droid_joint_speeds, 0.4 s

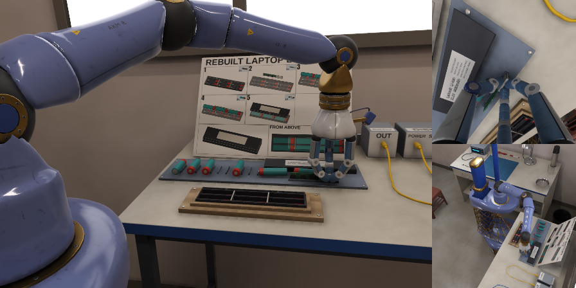R joints 12 71 -63 69 62 74 105, 500 -386 19, 1 0 -100, -100 -5 -1, 2, tips 0 -10 146, 5 6 146, -8 6 145. Torso joints 478. Base. Camera -195 -334 315, 91 27 -31, 26 -96 -5

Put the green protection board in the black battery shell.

[-0.09, -0.14, -0.12, 0.12, -0.04, 0.10, -0.04, 1.00, 0.000, 0.000, 0.000, 0.000, 0.000, 0.000, 0.000, 0.000, 0.000, -0.001, 0.000, 0.000, 0.000]
